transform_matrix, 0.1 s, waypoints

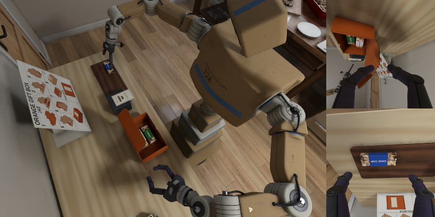R 460 -595 952, 38 -3 -93, 10 100 0, 126, tips 0 -72 146, 0 72 147. L 553 185 1069, 33 -75 -58, 91 41 -1, 28, tips 0 23 146, 0 -22 147. Base. Camera 593 248 1781, -29 -37 -88, -85 52 6
right matrix: -0.921 0.099 0.378 0.460 0.093 0.995 -0.033 -0.595 -0.379 0.005 -0.925 0.952; gripper: 0.126; thumb: 0.000 -0.072 0.146; index: 0.000 0.072 0.147
left matrix: -0.240 0.913 0.330 0.553 0.525 0.408 -0.747 0.185 -0.817 -0.006 -0.577 1.069; gripper: 0.028; thumb: 0.000 0.023 0.146; index: 0.000 -0.022 0.147
base: 0.000 0.000 0.000

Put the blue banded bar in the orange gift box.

right matrix: -0.921 0.098 0.378 0.461 0.093 0.995 -0.033 -0.591 -0.379 0.005 -0.925 0.952; index: 0.000 0.071 0.147
left matrix: -0.240 0.913 0.330 0.554 0.524 0.408 -0.748 0.184 -0.817 -0.007 -0.576 1.069; thumb: 0.000 0.023 0.147
base: 0.001 -0.001 0.001
